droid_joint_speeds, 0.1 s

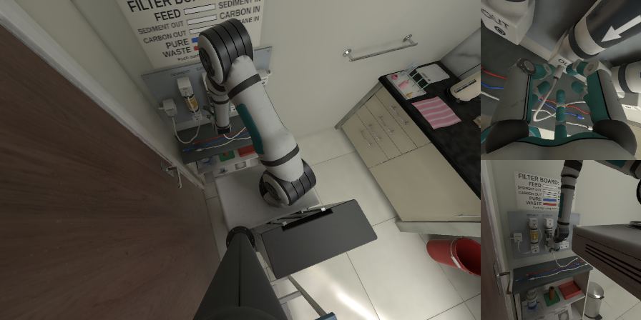R joints -18 48 126 23 -43 105, 605 109 206, 75 -4 -66, -25 -94 -23, 41, tips 0 -29 146, 27 -9 146, 16 23 147, -17 23 146, -27 -9 147. Torso joints 893. Base. Camera -4 170 1013, 34 -12 -93, -31 -95 0

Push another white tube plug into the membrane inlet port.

[-0.07, -0.26, 0.29, 0.18, -0.04, 0.09, 0.74, 0.000, 0.000, 0.000, 0.000, 0.000, 0.000, 0.000, 0.000, 0.000, 0.000, 0.000, 0.000, 0.000, 0.000, 0.000, 0.000, 0.000, 0.000, 0.00]
